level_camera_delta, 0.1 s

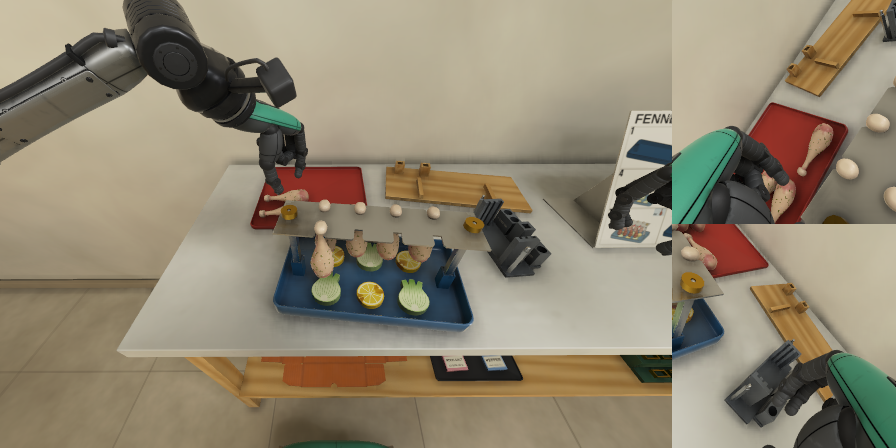R 416 233 225, 0 100 -1, -33 1 94, 35, tips 15 22 124, 23 72 125, 6 71 125, -10 40 66, -21 39 60. L -79 223 341, 1 100 0, -49 0 -87, 22, tips 15 -21 124, 15 -73 126, 6 -43 74, -10 -41 66, -21 -39 59. Base. Head 0 34. Camera 443, 0 69 72, 100 0 0

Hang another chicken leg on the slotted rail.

R500500500500500500501t500499500m500500500r500500499l500500500 L462501545500483500501t500500500i500500500m500501500r500500500l501500500 B500500500 E499500
